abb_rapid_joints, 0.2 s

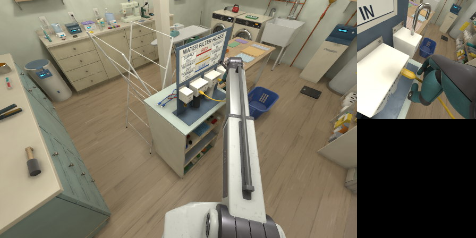R joints 11 97 284 -4 -67 43, 898 -149 1092, 9 34 -94, 68 -71 -19, 9, tips 16 27 104, 17 68 105, 7 34 82, -8 30 72, -18 31 66. Torso joints 704. Base. Head 0 49. Camera 33 170 1682, 66 0 -75, 0 -100 0
MoveAbsJ [11.3,96.9,284.3,-3.5,-66.9,42.9], vmax, fine, tool0;
g_MoveTo 9.0;
Set_thumb [16.5,27.4,104.1];
Set_index [17.4,68.3,105.1];
Set_middle [6.8,34.5,81.8];
Set_ring [-8.1,30.3,72.1];
Set_little [-18.1,31.2,66.1];
Set_torso [704.4];
Set_base [0.0,0.0,0.0];
Set_head [0.0,48.7];

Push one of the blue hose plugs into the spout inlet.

MoveAbsJ [11.4,96.9,284.3,-3.3,-66.9,42.6], vmax, fine, tool0;
g_MoveTo 9.3;
Set_thumb [16.6,27.0,104.1];
Set_index [16.9,68.3,105.1];
Set_middle [6.7,35.8,85.6];
Set_ring [-9.1,31.3,75.1];
Set_little [-17.7,32.0,67.5];
Set_base [0.0,0.1,0.0];
Set_head [0.0,48.6];
